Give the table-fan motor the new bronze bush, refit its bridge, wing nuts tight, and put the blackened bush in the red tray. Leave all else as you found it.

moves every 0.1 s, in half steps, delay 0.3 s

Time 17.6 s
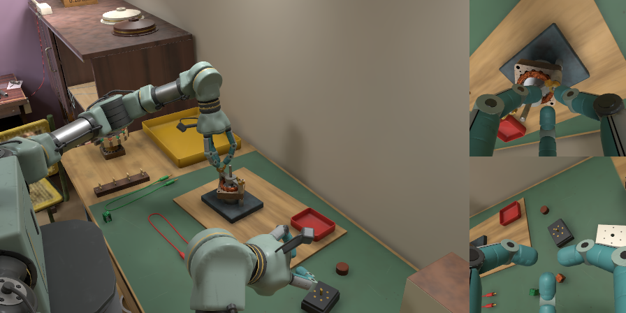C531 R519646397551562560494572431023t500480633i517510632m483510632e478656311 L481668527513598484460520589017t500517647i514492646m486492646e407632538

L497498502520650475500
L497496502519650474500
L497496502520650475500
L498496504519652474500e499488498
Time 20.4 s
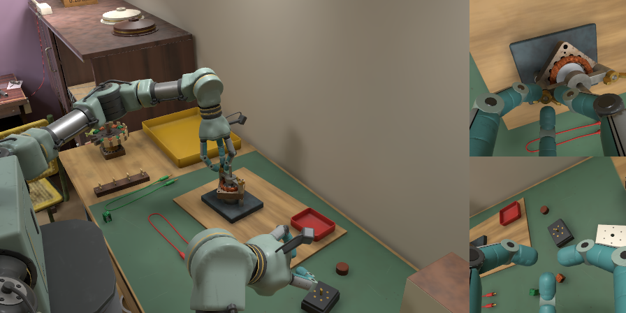C531 R519646397551562560494572431023t500480633i517510632m483510632e477656311 L482672528513598484587481455017t500517647i515493646m486492646e404625539

L498498497481348526500
L498498497481348526500
L498496497480348525500
L498496497480350525500e513526494
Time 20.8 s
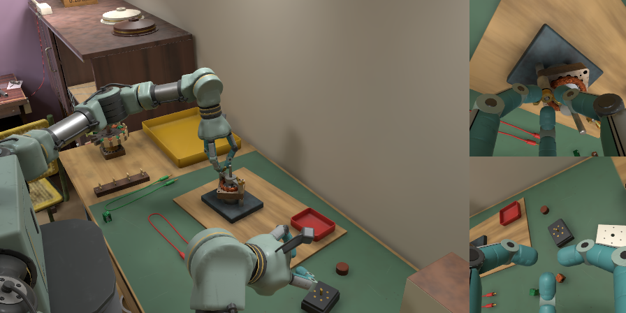C531 R519646397551562560494572431023t500480633i517510632m483510632e477655311 L482672528513598484588496548017t500517647i514492646m486492646e405629539

L498496494480350525500i498497500
L500496496479350526500
L500494496480348525500
L500494496480348525500i498498500
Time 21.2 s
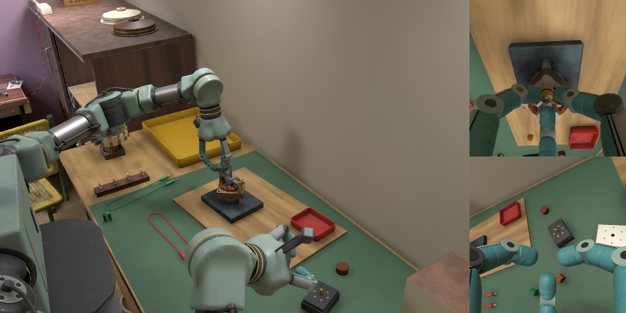C531 R519646397551562560494572431023t500480633i517510632m483510632e477655311 L482673528513598484531511594017t500517647i514491647m486492646e405631539

L500494496480350525500
L501494497480350525500
L501496497480350525500i497499499e517530486
L500494500482354524500
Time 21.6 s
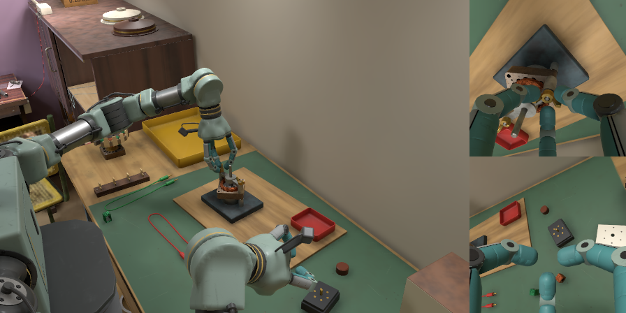C531 R519646397551562560494572431023t500480633i517510632m483510632e478656311 L482673528513598484448520583018t500517647i515491647m486492646e406635538

L498490501482370521500i496499499e512510492
L497480502486400516500
L496470505493452507500
L494468506500492500500
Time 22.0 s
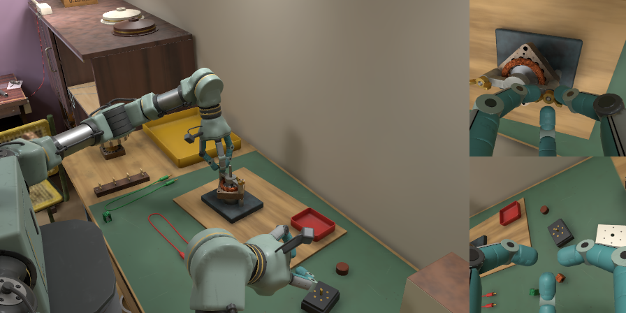C531 R519646397551562560494572431023t500480633i517510632m483510632e478656311 L482672528512598484402515514018t500517647i515491647m486492646e408639537

L495476503i498500499
Li501501499
L497494499500504500500i502502500
hold
